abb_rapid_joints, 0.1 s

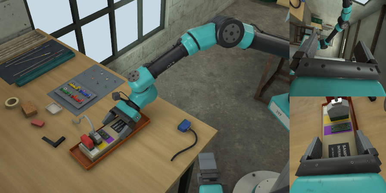R joints 3 60 57 64 19 85, 909 -199 903, 79 42 -45, 46 -89 -3, 84. L joints 5 58 49 66 106 -11, 724 144 1062, -31 -95 4, 11 1 99, 94. Camera 1007 492 1720, -22 -69 -69, -95 30 0
T_ROB_R: MoveAbsJ [3.2,60.4,57.4,64.2,18.7,85.5], vmax, fine, tool0;
T_ROB_R: g_MoveTo 83.9;
T_ROB_L: MoveAbsJ [4.6,58.2,48.6,66.3,106.4,-11.4], vmax, fine, tool0;
T_ROB_L: g_MoveTo 94.0;

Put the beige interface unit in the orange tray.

T_ROB_R: MoveAbsJ [3.5,60.6,57.3,66.4,18.9,83.0], vmax, fine, tool0;
T_ROB_R: g_MoveTo 73.9;
